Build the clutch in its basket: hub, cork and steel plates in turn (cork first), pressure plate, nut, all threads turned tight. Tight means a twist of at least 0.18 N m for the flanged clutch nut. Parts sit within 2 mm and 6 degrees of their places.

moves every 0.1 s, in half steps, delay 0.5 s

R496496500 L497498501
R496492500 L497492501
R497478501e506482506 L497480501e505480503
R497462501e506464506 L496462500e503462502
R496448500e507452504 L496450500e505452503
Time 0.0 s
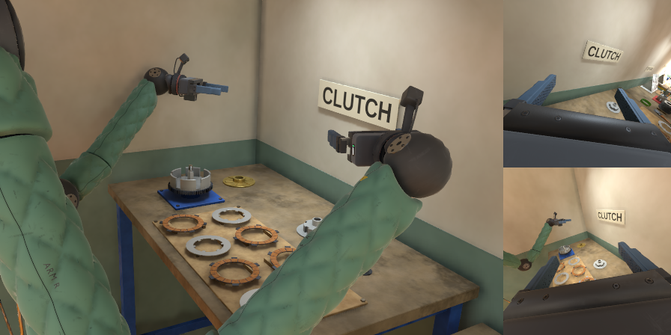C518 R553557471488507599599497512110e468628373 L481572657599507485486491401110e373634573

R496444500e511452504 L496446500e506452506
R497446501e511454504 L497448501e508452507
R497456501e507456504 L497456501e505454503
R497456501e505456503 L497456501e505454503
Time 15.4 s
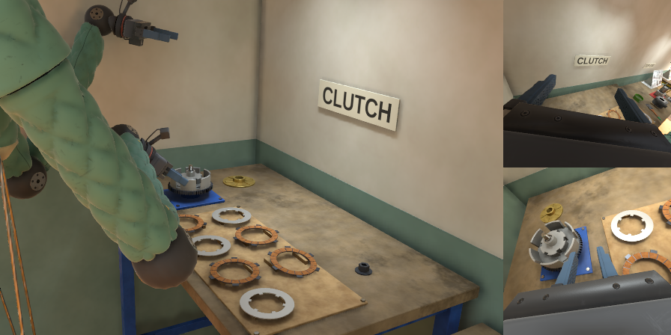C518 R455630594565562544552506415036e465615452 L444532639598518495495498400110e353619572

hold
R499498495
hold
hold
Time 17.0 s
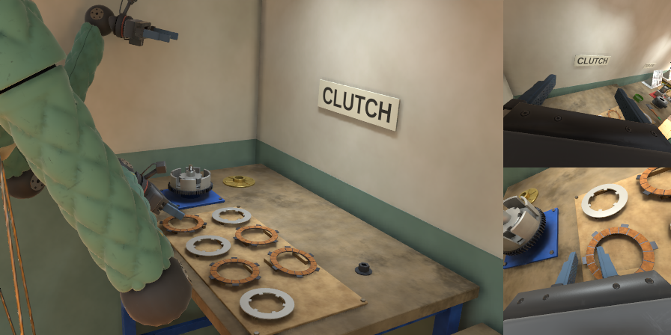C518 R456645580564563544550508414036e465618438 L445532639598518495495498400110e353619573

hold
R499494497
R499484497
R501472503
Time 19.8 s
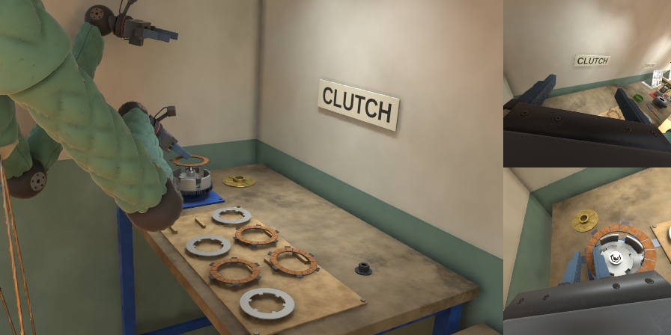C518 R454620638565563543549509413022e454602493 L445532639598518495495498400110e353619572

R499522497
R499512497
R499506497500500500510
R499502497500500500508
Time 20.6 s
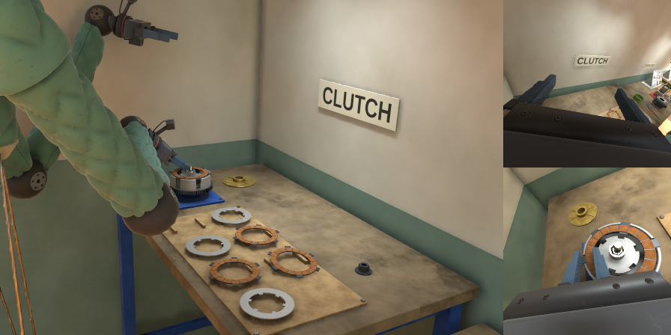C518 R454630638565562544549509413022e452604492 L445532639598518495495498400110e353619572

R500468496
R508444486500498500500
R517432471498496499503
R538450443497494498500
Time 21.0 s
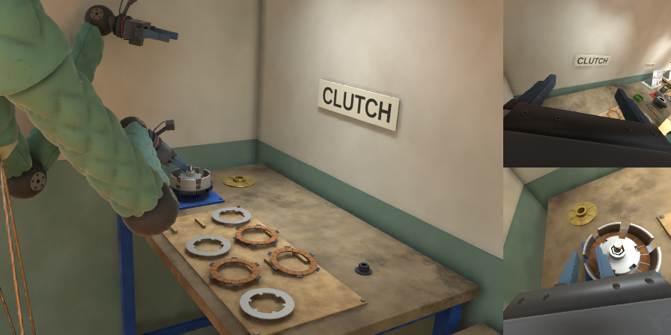C518 R454630638566561544549509413030e452604492 L445532639598518495495498400110e353619572

R558480418495494497505
R565506409496492495500
R563518409496492495500
R560534414495492497500
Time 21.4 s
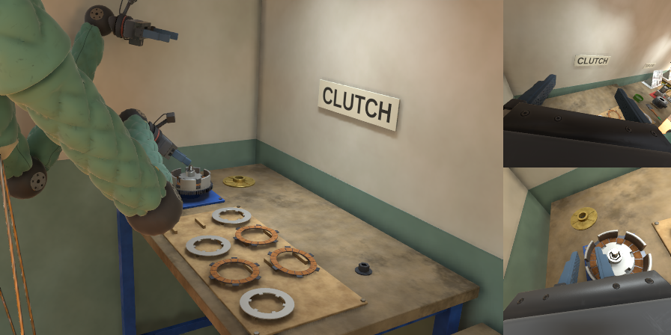C518 R454623636565562544550509414030e454603492 L444532640598518495495498400110e353619572

R555548419495492497500e539512414
R552560424498492496500
R546562430498494496500
R545548436497496498500
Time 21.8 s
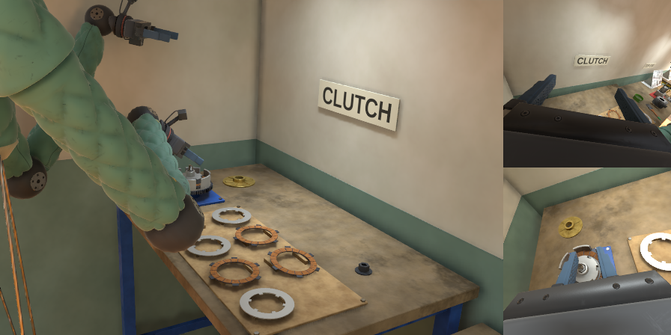C518 R466620620564561546555505417035e467605478 L445532639598518495495498400110e353619572

R536530447
R525516461500498500500
R515506474
hold
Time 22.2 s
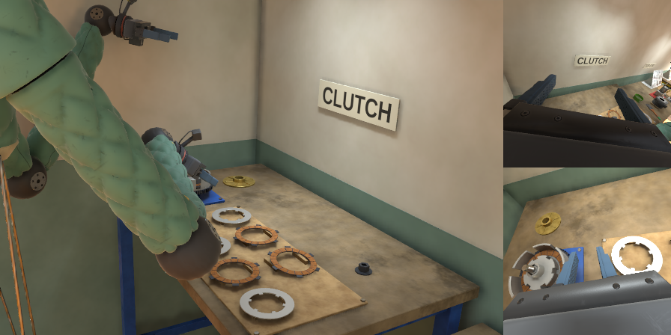C518 R478631603563561548560501420035e476608458 L444532639598518495495498400110e353619572

R500496496
hold
hold
R503504499
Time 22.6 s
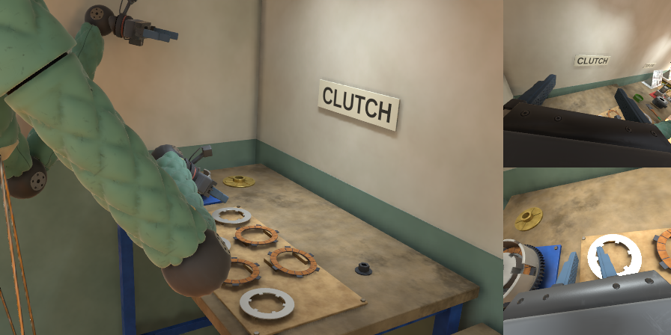C518 R485638593562562548561500421035e481608445 L445532639598518495495498400110e353619572

R504514500
R506522501500502500500
R508526502
R503524502
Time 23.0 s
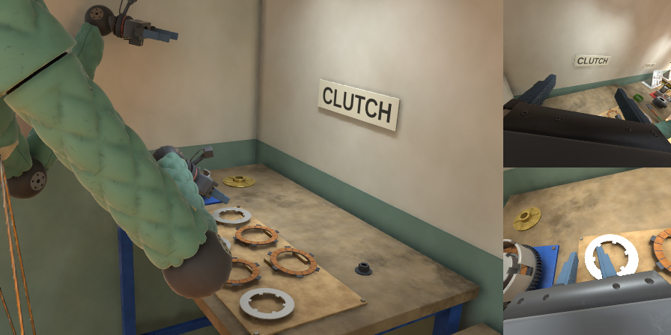C518 R485638593562562548562500421035e481608444 L444532640598518495495498400110e353619572

R500518500
R499510497
R500502496
R499498497
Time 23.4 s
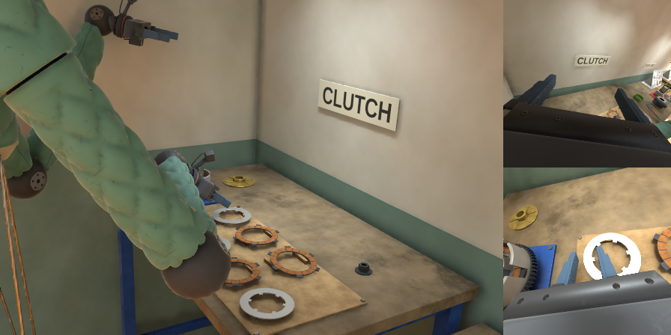C518 R487642593563562548561500421035e480608444 L445532639598518495495498400110e353619572

R499498497500500500465
hold
hold
hold
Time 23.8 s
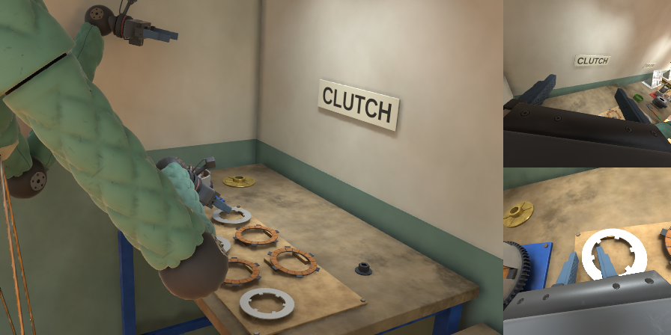C518 R487645594563562548561500421035e480609444 L445532639598518495495498400110e353619572

hold
hold
R499490497
R499480497
R497460501
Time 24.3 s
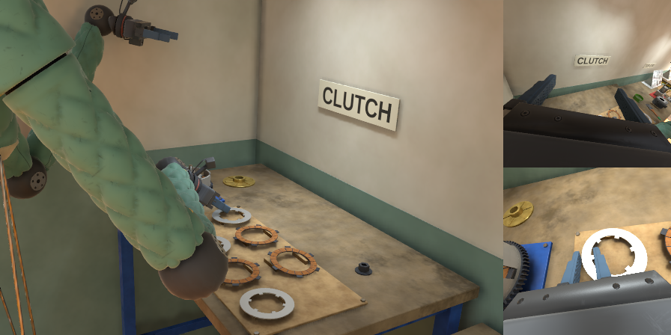C518 R487646594563562548561500421022e480609444 L445532639598518495495498400110e353619572

R494438506
R486416515500502500500
R482404522
R473408533500504500500
R464424546500506500500
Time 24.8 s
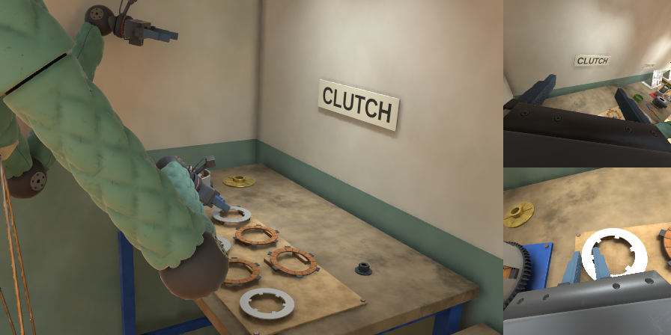C518 R487643594563562548561500421022e481608444 L445532639598518495495498400110e353619572

R451444559501508498500e463496590
R443474569501508498500e450498593
R437494575500508500500e443496596
R438504577500508500500e439492596
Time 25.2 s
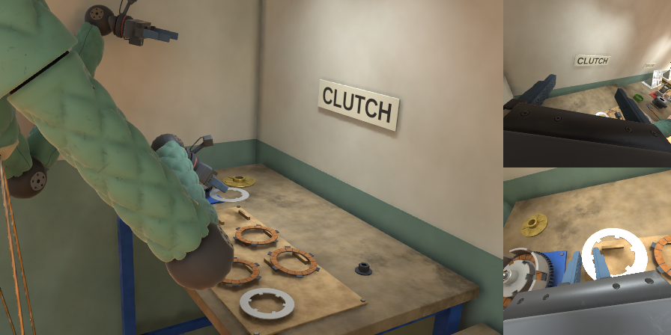C518 R484626598563562547560500420022e482605453 L445532639598518495495498400110e353619572

R441508572500508500500
R442506570500506500500
R447504562502506501500
R455500552
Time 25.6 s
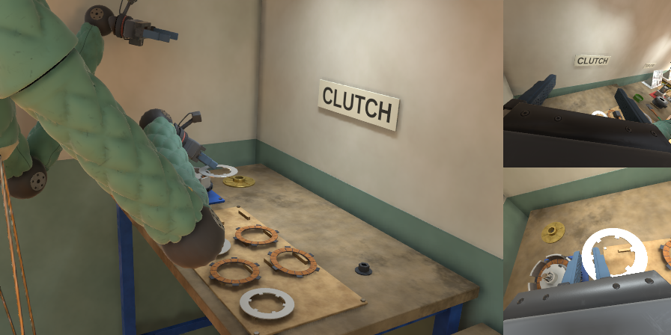C518 R475617609565562544556500417022e476605466 L444532640598518495495498400110e353619572

R466498538
R480496523500500500500
R489496510
R496496502
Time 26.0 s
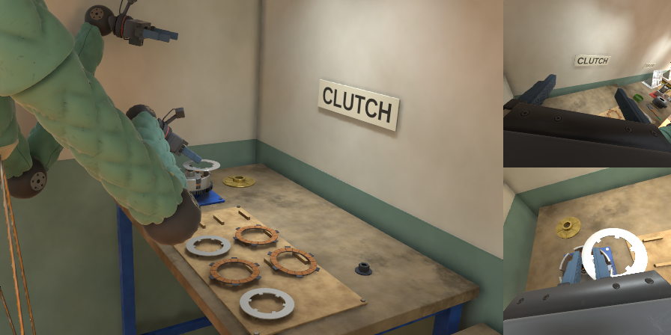C518 R461620628568562539551500414022e460602488 L445532639598518495495498400110e353619572

R498496499
hold
hold
R499506497
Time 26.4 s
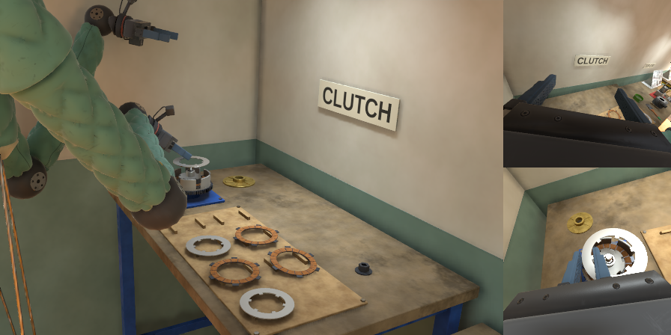C518 R455620635568562539549500413022e456600494 L444532639598518495495498400110e353619572

R499518497
R500530496499500497500
R500534496
R499532497
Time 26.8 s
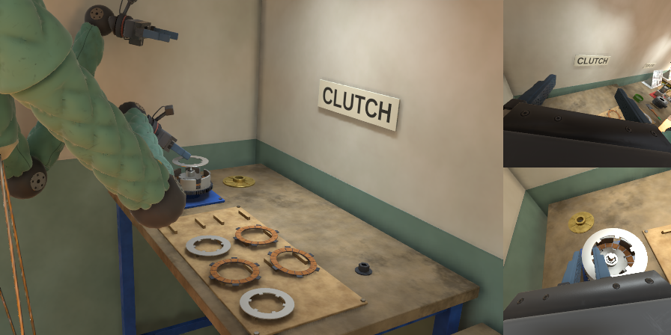C518 R454620636568562539549500413022e455600495 L445532639598518495495498400110e353619572

R499524497
R499514497
R499506497500500500510
R499500497500500500507
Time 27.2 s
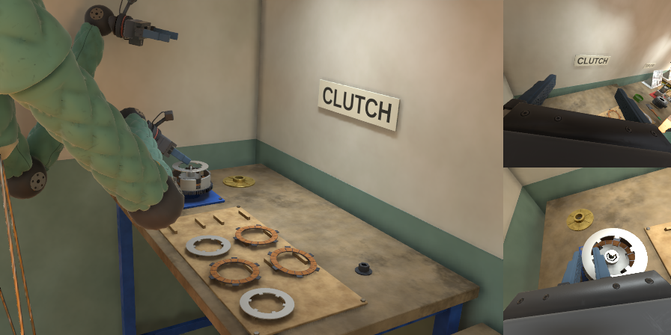C518 R454625636569561539549499413022e455601494 L444532639598518495495498400110e353619572

R499498497
hold
R499494497
R499484497
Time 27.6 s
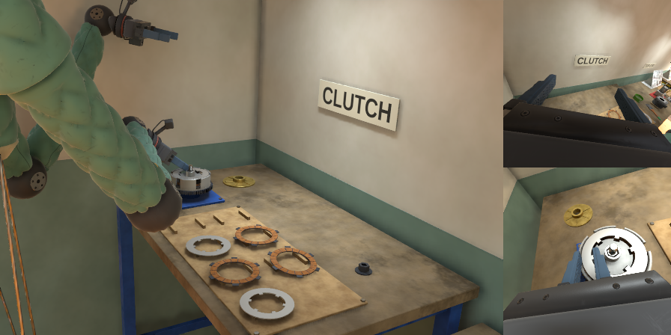C518 R454631636569561539549499413022e454602494 L445532639598518495495498400110e353619572

R500470496
R503450490
R509434480502498501500
R527448453502492501500
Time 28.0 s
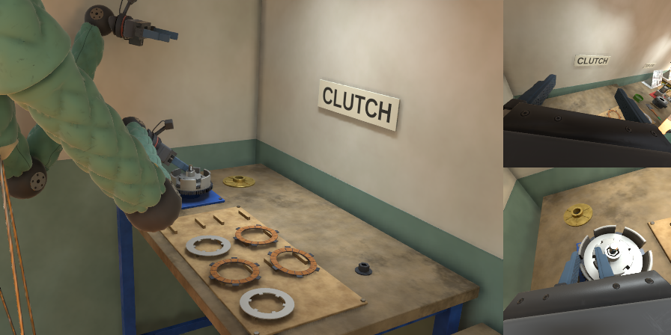C518 R454631636569561538549499413029e453602494 L445532639598518495495498400110e353619572

R545474424501486503500
R554494411502484504500
R553496410503482502503
R553500410503482502500
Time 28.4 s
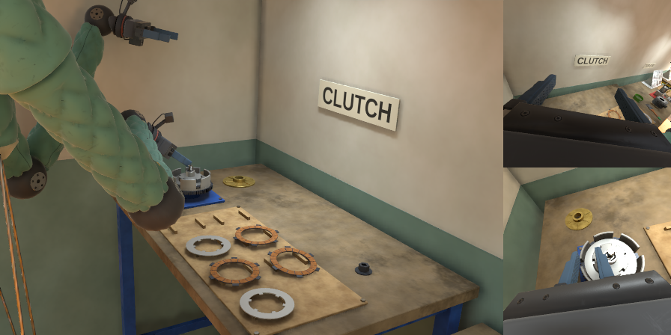C518 R455622634568561539550500413029e457601493 L444532639598518495495498400110e353619572

R550498411502484504500
R550498411501484503500e556500396
R550498411502484501500e553494394
R551498414503484502500e554488393
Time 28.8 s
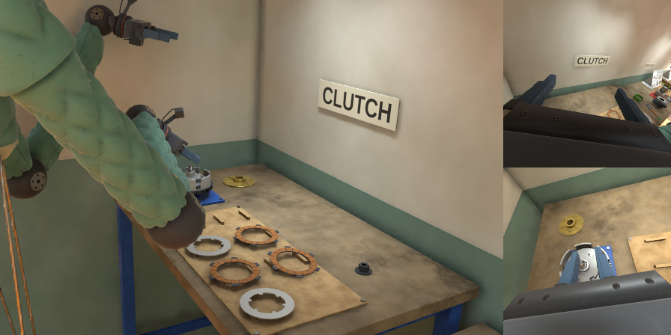C518 R465619618562562548559502420032e471605473 L445532639598518495495498400110e353619572

R553498410502482504503e556480389
R551498409502482504500
R549502413503484502500
R548520419502486501500
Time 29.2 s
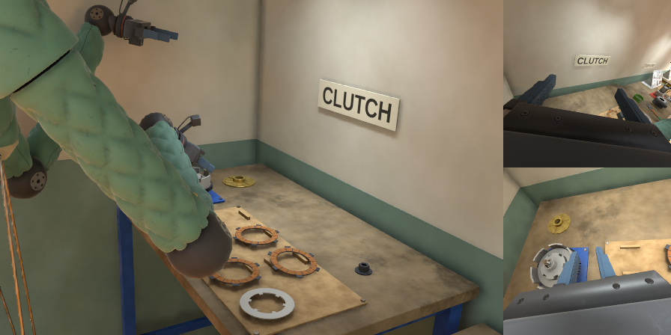C518 R475619601556563555568504427032e481605456 L444532639598518495495498400110e353619572

R541542427501488503500
R533564440
R525574454502496501500
R522562459
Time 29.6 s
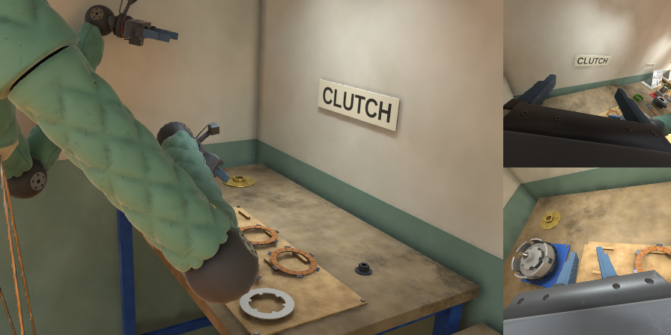C518 R486619583547562563576507436035e492601431 L445532639598518495495498400110e353619573

R523542460
R518518469
R511506477
hold
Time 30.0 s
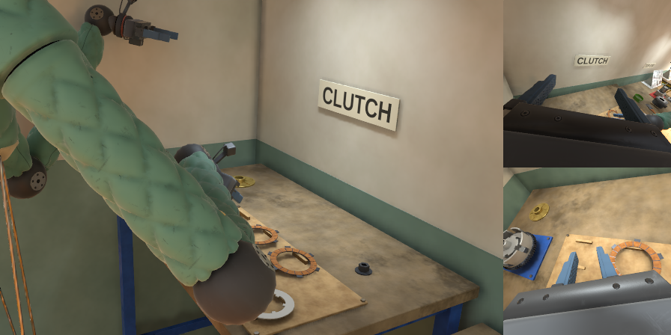C518 R494629569541562566581509441035e498596411 L445532639598518495495498400110e353619573

R500498496
R498498499
hold
hold
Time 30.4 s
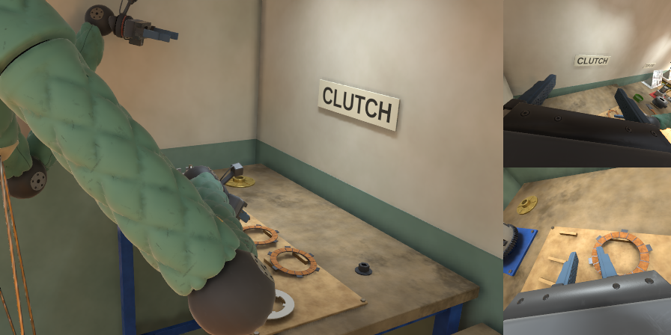C518 R498637562541562567581509442035e497595402 L445532639598518495495498400110e353619573

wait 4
R501506503
R501514505
R503524506
R506528506e490512513
R503524502e489512510
R500518500
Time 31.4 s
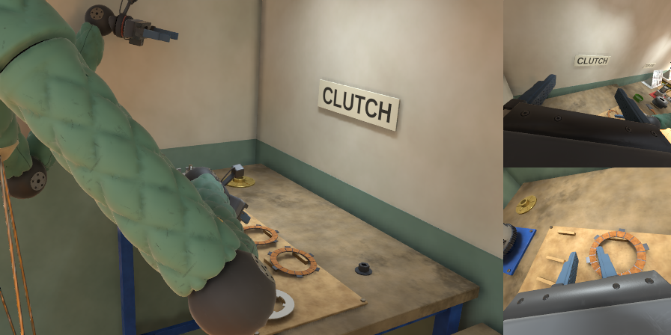C518 R499638561541562567581509442035e497595401 L445532639598518495495498400110e353619573

R501510498
hold
hold
R498498499498500499465
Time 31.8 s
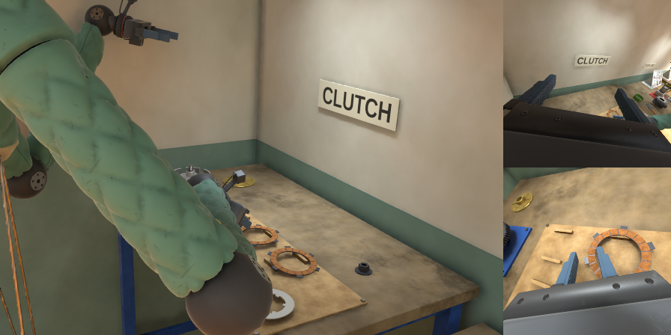C518 R500643563541562567581509442035e495597402 L445532639598518495495498400110e353619573

hold
hold
hold
R499494497
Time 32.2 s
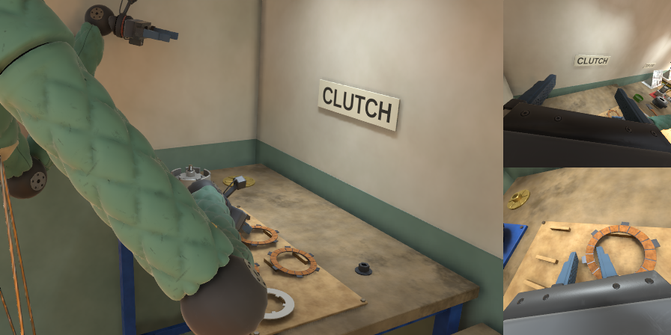C518 R500646563541562567581509442035e495598402 L445532639598518495495498400110e353619573

R499484497
R498470499
R498444499
R498420499
R498404499
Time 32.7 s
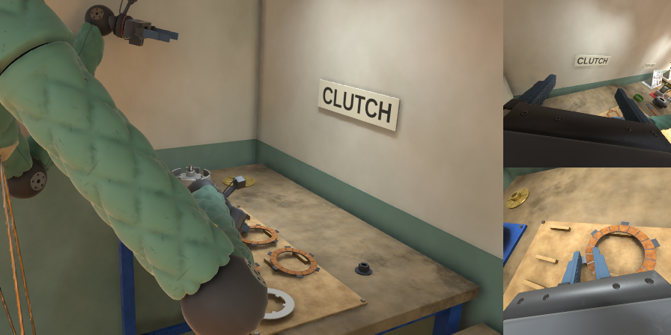C518 R500646563541563566581508442022e495598402 L445532639598518495495498400110e353619573

R497394501
R491396511500502500500e522482529
R481402528501504498500
R464432553500510500500
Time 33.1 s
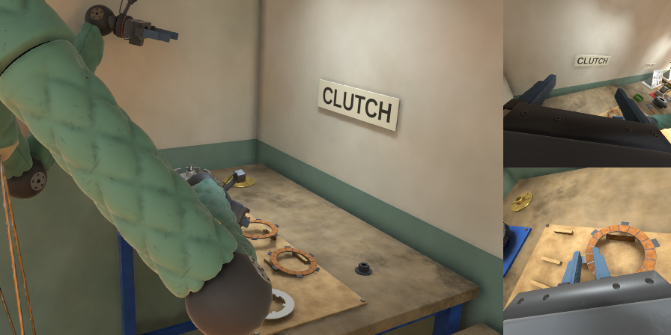C518 R500640563541562566581508442022e497596402 L445532639598518495495498400110e353619573

R454460575500514500500
R447492585500516500500
R444506588501516498500
R443512585501516498500
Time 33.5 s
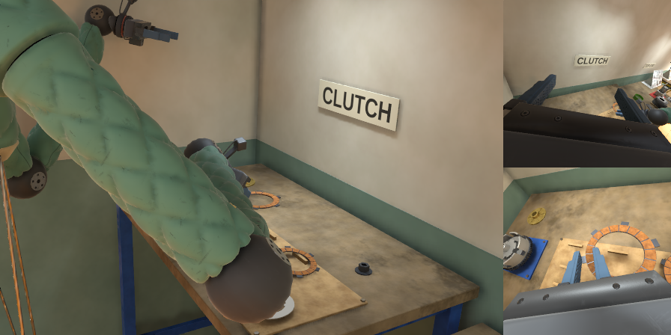C518 R499619564541562566581508442022e503590404 L445532639598518495495498400110e353619573

R445512581500514500500e442532610
R447512582500514500500
R447514582500516500500
R444514583502516501500
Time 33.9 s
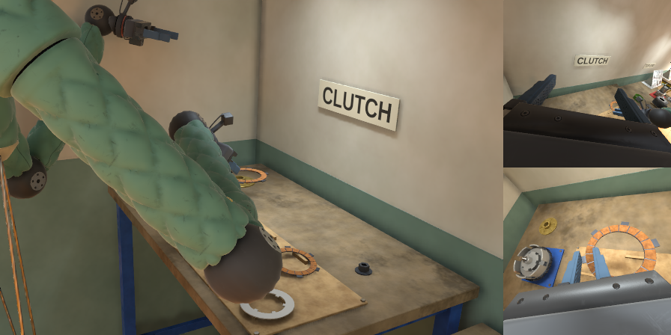C518 R491610578547563562575508435022e499595424 L445532639598518495495498400110e353619573

R444514583502516501500
R446512584501516498500
R447510582501516498500
R446512580500514500500
